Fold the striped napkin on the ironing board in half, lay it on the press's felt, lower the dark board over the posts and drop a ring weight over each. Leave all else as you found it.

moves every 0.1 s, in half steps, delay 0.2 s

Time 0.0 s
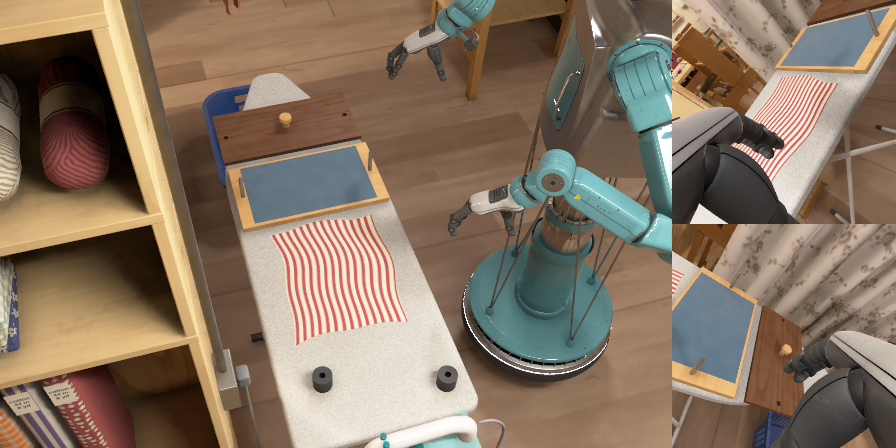C550 R548776592500600500401500511096t515488623i521606624m504606625e586737661 L576796494500600500599500489096t515512623i521394624m504394625e664771465

hold
B503502501
B512506504
B525512508
B536517512
B545522515
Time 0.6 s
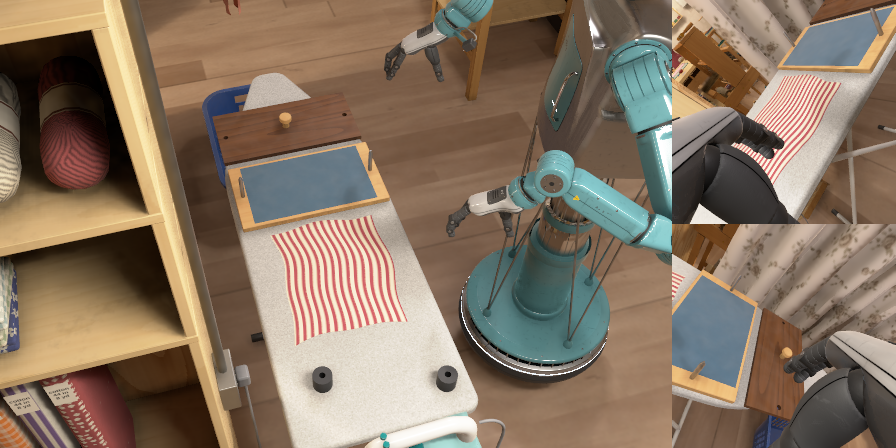C550 R545775590500600500401500510096t515488623i521606624m504606625e583737660 L574796492500600500599500490096t515512623i521394624m504394625e662771464

B550525517
B553526518
B554526518
B551525518
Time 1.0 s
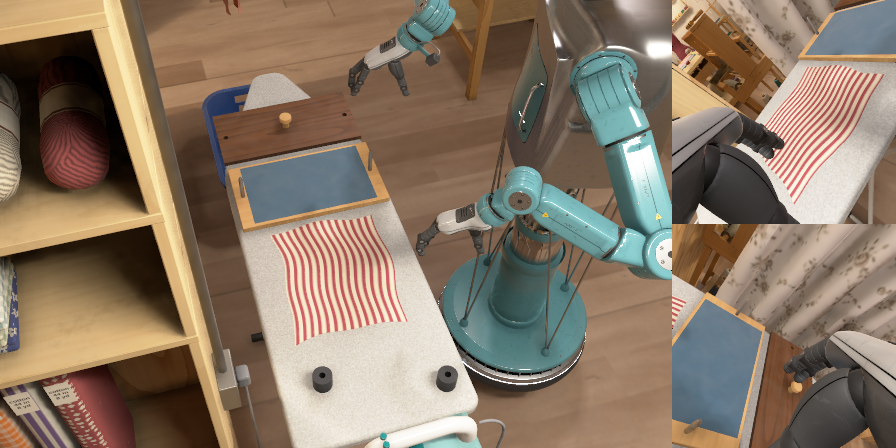C550 R522775577500600500400500505096t515488623i521606624m504606625e560737649 L556796480500600500600500495096t515512623i521394624m504394625e648771457

B545523516
B538519513
B528514509
B516508505
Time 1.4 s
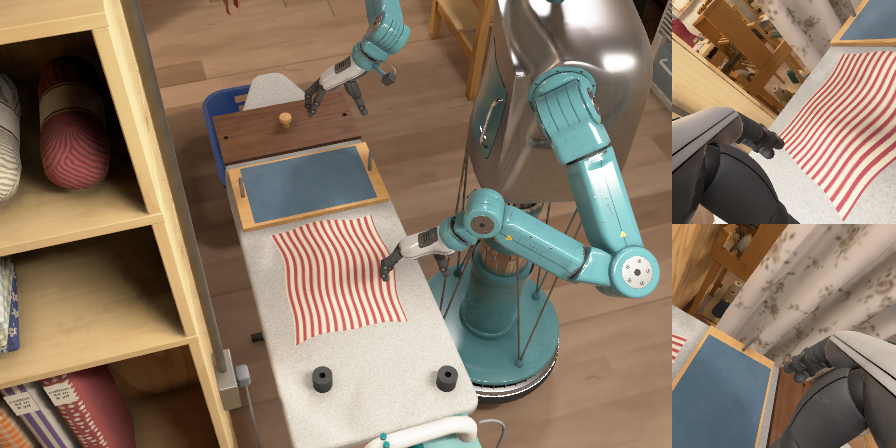C550 R499776560500600500400500500096t515488623i521606624m504606625e533737635 L538797465500600500600500500096t515512623i521394624m504394625e631771447

hold
hold
hold
hold
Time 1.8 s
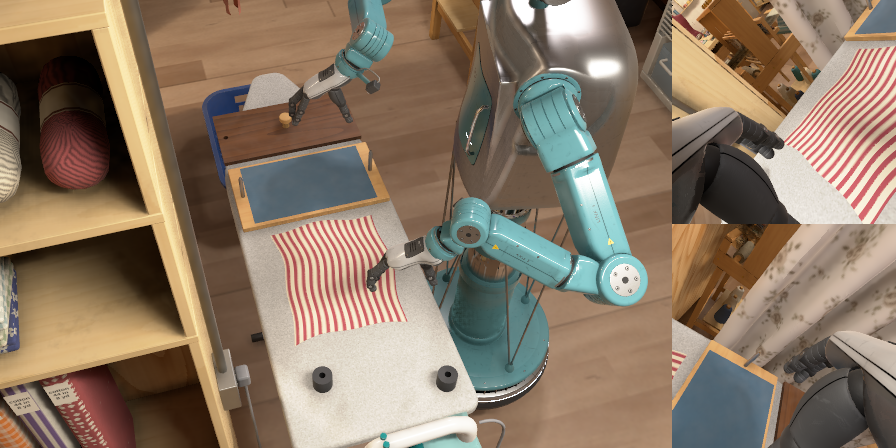C550 R493776556500600500400500499096t515488623i521606624m504606625e523737629 L534797461500600500600500501096t515512623i521394624m504394625e624771443

hold
hold
hold
hold
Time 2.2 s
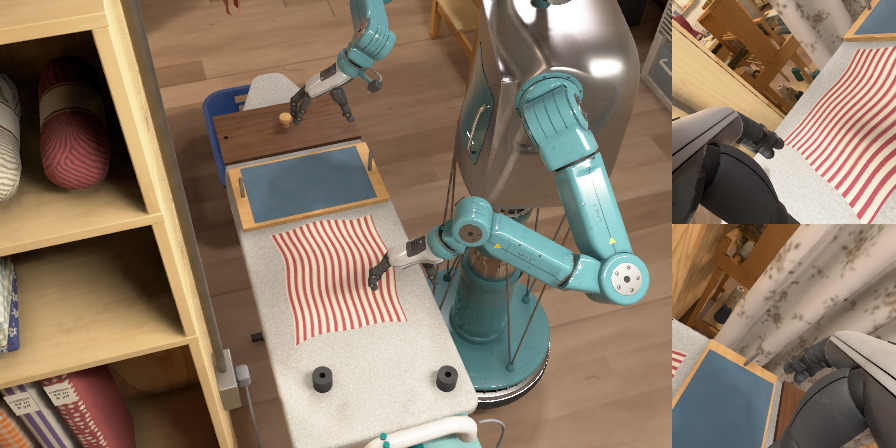C550 R494776556500600500400500499096t515488623i521606624m504606625e523737629 L534797462500600500600500501096t515512623i521394624m504394625e625771444

R501502498499500497500
R507506495498500495500
R515512487494500490500e500502496
R522518482492500485500e500502500
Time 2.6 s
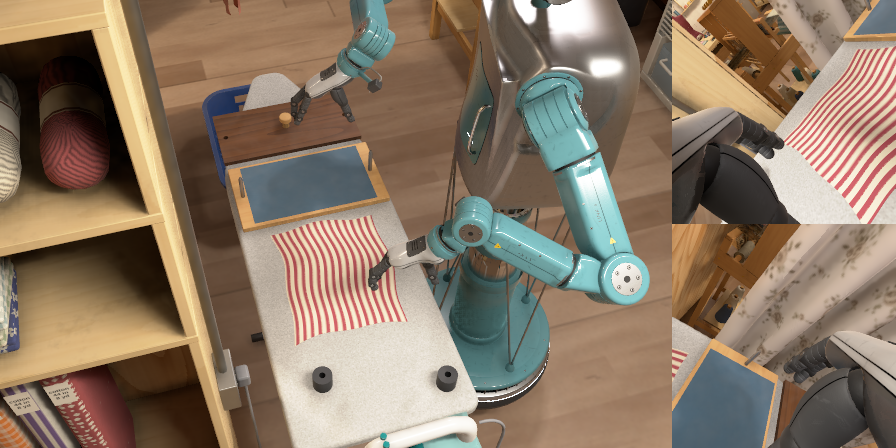C550 R494776556501600500400501499096t515488623i521606624m504606625e523737629 L534797462500600500600500501096t515512623i521394624m504394625e625771444

R528522478490498480500e500504496
R535524473486500473500e501508494
R543524465482502467500e501508494
R552524461481502462500e500508491
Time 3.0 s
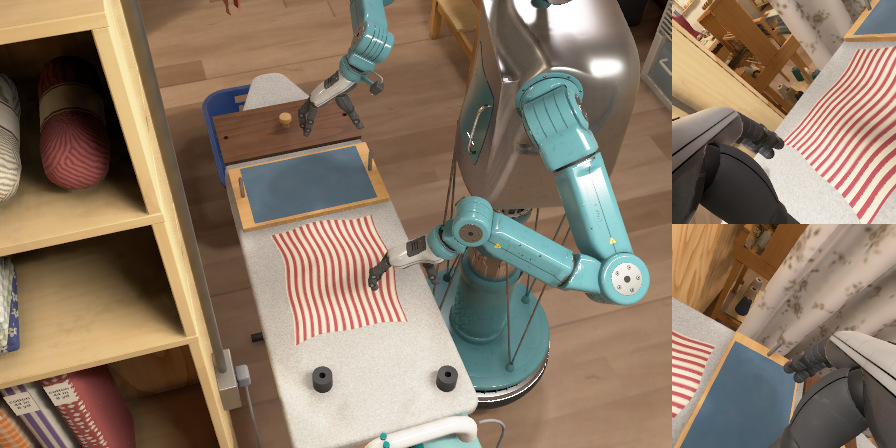C550 R500780552514599493401514498096t515488623i521606624m504606625e523738629 L534797462500600500600500501096t515512623i521394624m504394625e624771444

R561522456478504458500e501510489
R568518451476508453500e502512492
R574510447475510446500e502512487
R578500444475514441500e502514487
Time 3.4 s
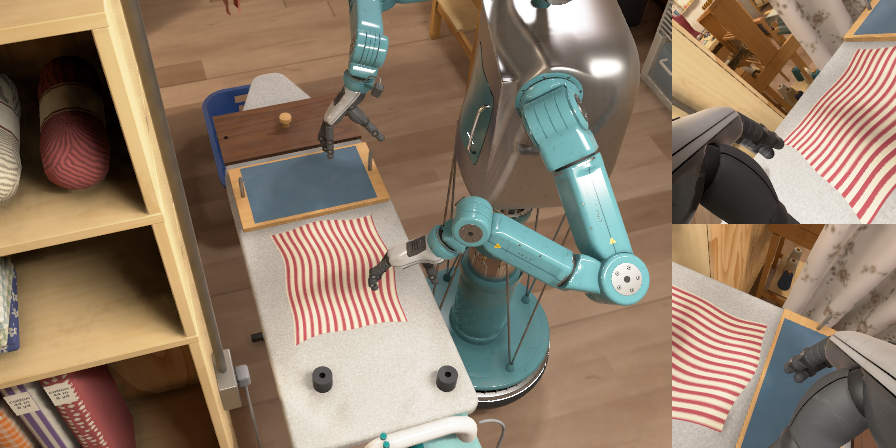C550 R513784542540589478409541496096t515488623i521606624m504606625e523740627 L534796462500600500600500501096t515512623i521394624m504394625e624771444

R577486442473518436500e502514487
R576474439473522432500e503516488
R571462436475526428500e504516487
R561448434476530422500e503516484
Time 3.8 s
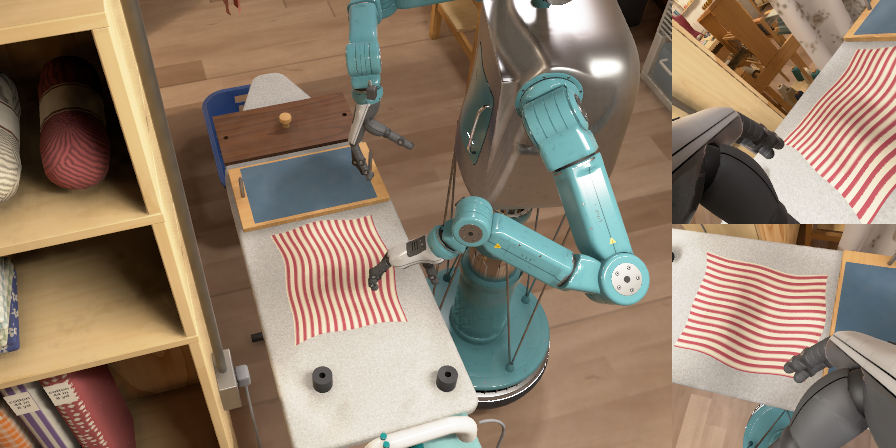C550 R530782529570557457435576494096t515488623i521606624m504606625e524743624 L534797462500600500600500501096t515512623i521394624m504394625e624771444

R545438433478534416500e504518487
R527428435483538412500e505520485
R509424435486540409500e506520483
R488424437488542405500e506520483
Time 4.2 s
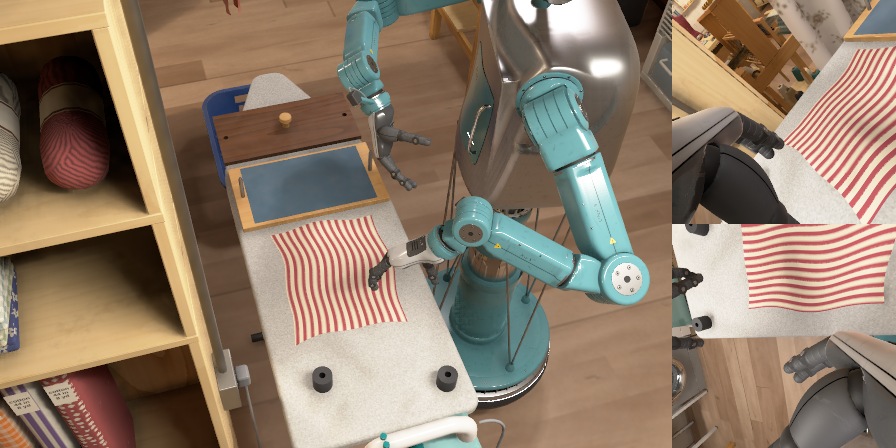C550 R542768514575504434485598489096t515488623i521606624m504606625e525746621 L534797462500600500600500501096t515512623i521394624m504394625e625771444

R464426441491544403500e506520483
R449428444493542403500e506516483
R438426448493542408500e503506484
R432424452492540414500e500496482
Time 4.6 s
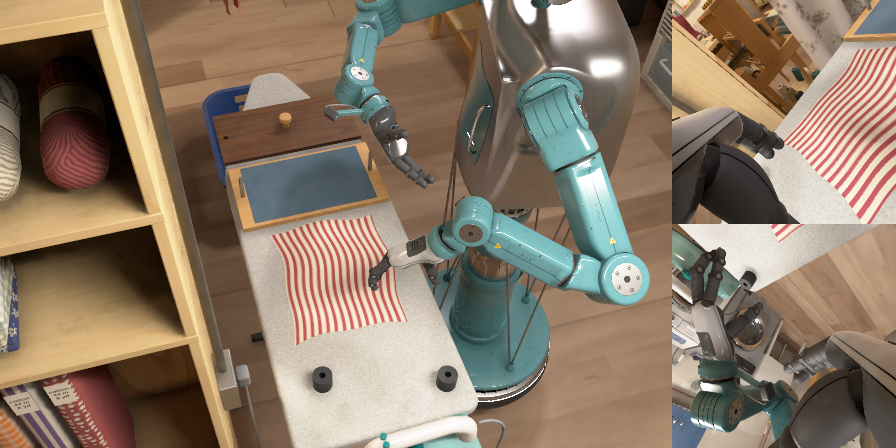C550 R536750500536457417547585476096t515488623i521606624m504606625e526750617 L534797462500600500600500501096t515512623i521394624m504394625e624771444

R430432457497538419500e498490481
R427452463502538421500e498488481
R431476469507536421500e498488481
R437500474512532419500e499488484
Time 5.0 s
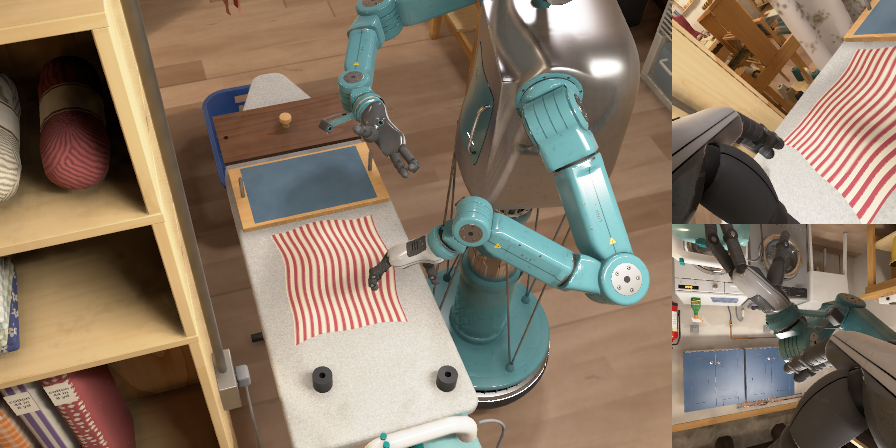C550 R520735490480449416578543455096t515488623i521606624m504606625e526749612 L534796462500600500600500501096t515512623i521394624m504394625e624771444

R447520477518528422500e500488482
R461536479523526424500
R475550483527522424500
R483562490533522423500e499484479
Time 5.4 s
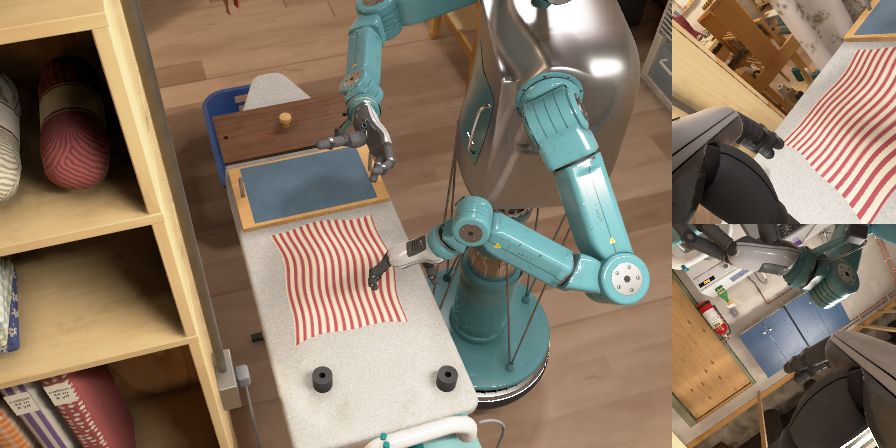C550 R505738485440482422579502439096t515488623i521606624m504606625e525746609 L534796462500600500600500501096t515512623i521394624m504394625e624771444

R490574497538524421500e500484478
R502580505541524420500e501484476
R514576513542522422500e501484479
R526570519541520429500e501482479
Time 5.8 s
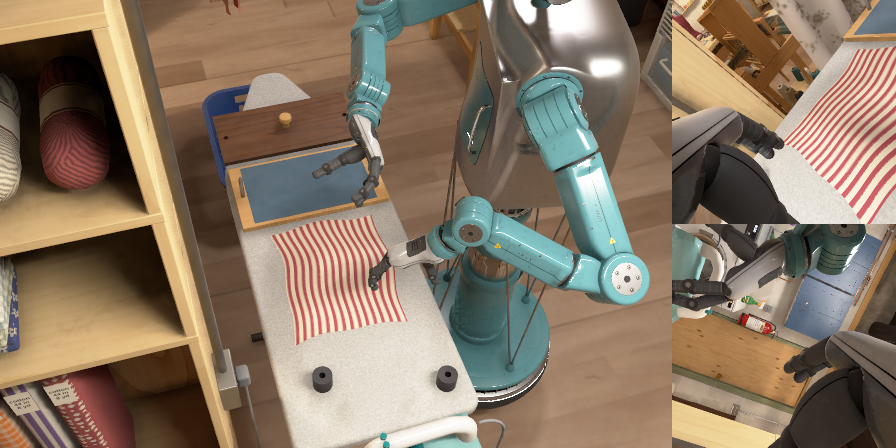C550 R502754483433538436561478424096t515488623i521606624m504606625e525744604 L534797462500600500600500501096t515512623i521394624m504394625e624771444

R537560524540518435500
R544550528539516441500
R549540528536514448500
R551530529533512454500
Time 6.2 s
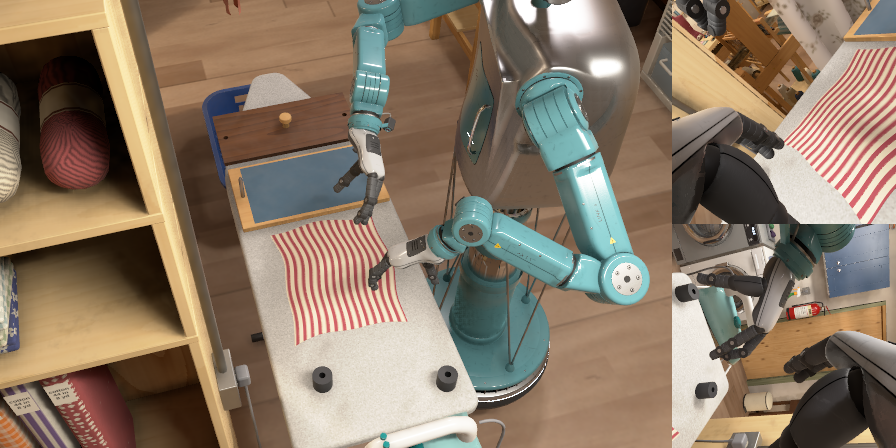C550 R509770489457582463536478410096t515488623i521606624m504606625e526740600 L534796462500600500600500501096t515512623i521394624m504394625e624771444

R546522529530508461500
R543514525527506466500e502486487
R536510522524506474500e502486487
R529506518518504480500e502490492
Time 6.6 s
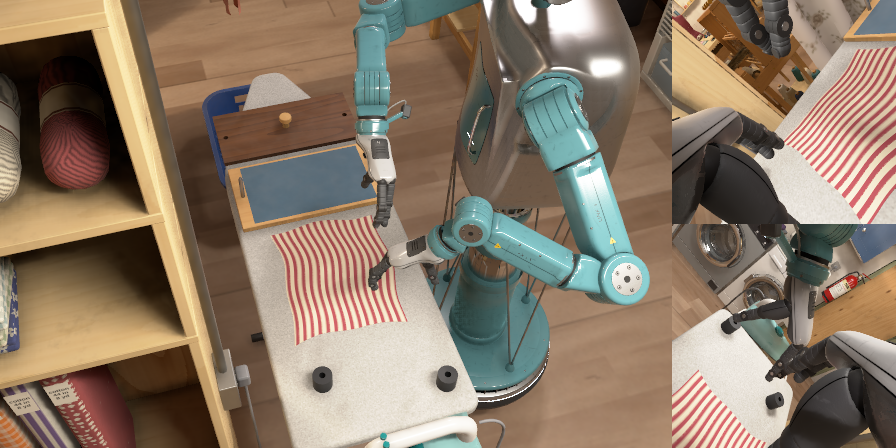C550 R519776495482597484524489404096t515488623i521606624m504606625e526738596 L534796462500600500600500501096t515512623i521394624m504394625e624771444

R522504515512502484500
R515502510508502488500
hold
hold
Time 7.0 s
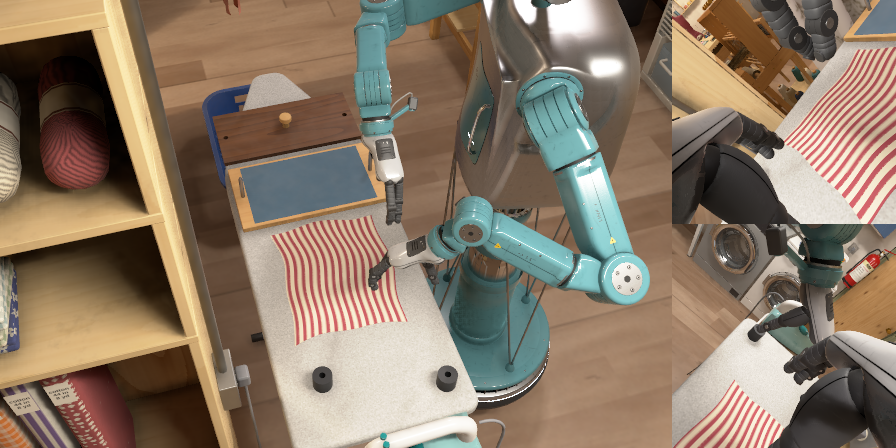C550 R527778500499600499520499402096t515488623i521606624m504606625e526736595 L534796462500600500600500501096t515512623i521394624m504394625e625771444

hold
R500502500t500505501i500495501m500494500 L482498509500512500500t500495501i500505501m500506500
R500504500t500511501i500489501m500489500e497488501 L463494518500524500500t500489501i500511501m500511500
R498508499t500511501i500488501m500488500e497484501 L449492522500532500500t500489501i500512501m500512500
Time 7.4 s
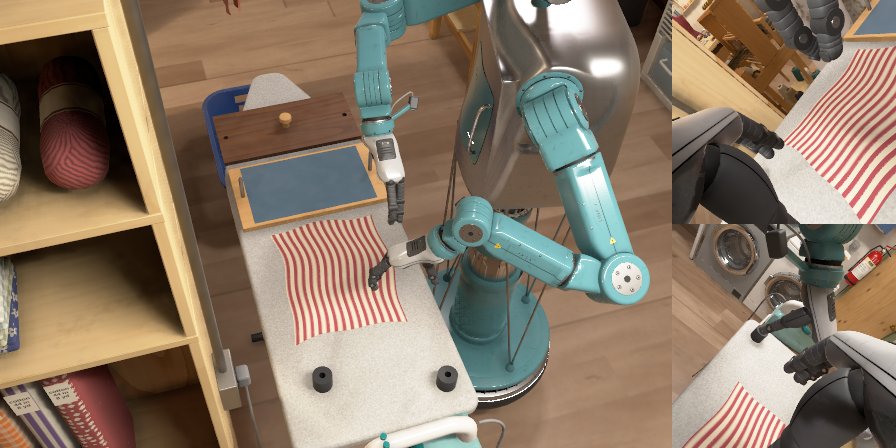C550 R527778500500600500520500402096t515488623i521606624m504606625e527736594 L534797462500600500600500500096t515512623i521395624m504394625e625771444

R498508499t500512500i500488500m500488500e498488499 L446492525500536500500t500488500i500512500m500512500
R500510500t500512500i500489500m500488500 L445492527500536500500t500488500i500511500m500512500
R500510500t500512500i500489500m500488500 L445492527502536501500t500488500i500511500m500512500
R499512502502498501500t500505500i500498500m500499500 L443492526502536501500t500495500i500502500m500501500
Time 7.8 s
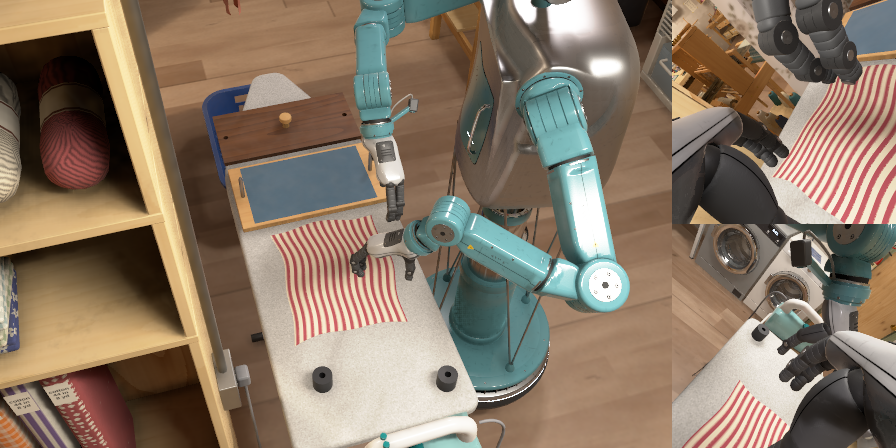C550 R527779500500600500520500402074t515502624i521590626m504592625e526734595 L523795467500600499597499476074t515498624i521410626m504409625e613766436

R500514500t501517498i500490499m500495499 L443494526502536501500t501483498i500510499m500505499
R502516501t500503500i500496500m500496500 L444492524501536503500t500497500i500504500m500504500
R502516501t500509500i500493500 L446492525499536502500t500491500i500507500e427508509
R500516500t499496500i500501500 L445492527500534500500t499504500i500499500
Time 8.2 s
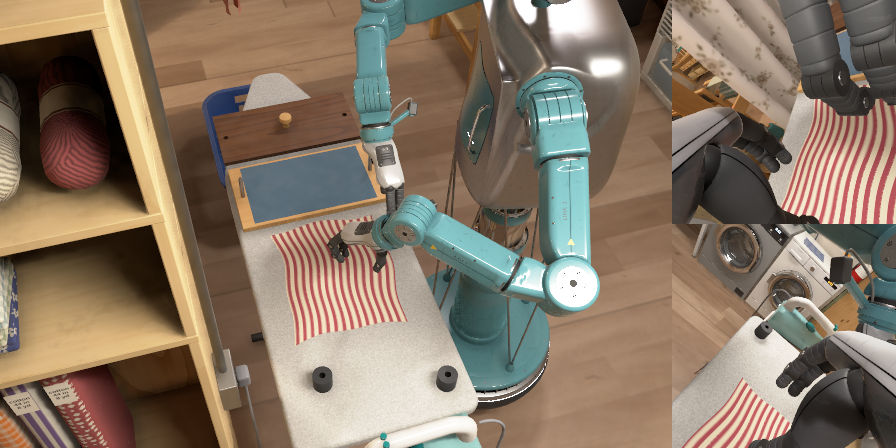C550 R527782500500600500521501402051t516516624i521580625m504584625e526735594 L511794472501600500587499452051t516484624i521420625m504416625e597759431

R498514499t500497500 L442492528502534501500t500503500
R500514500t500496500 L443490526502536501500t500504500
R500512500 L445492527499536502500
R500512500 L445492527499536502500
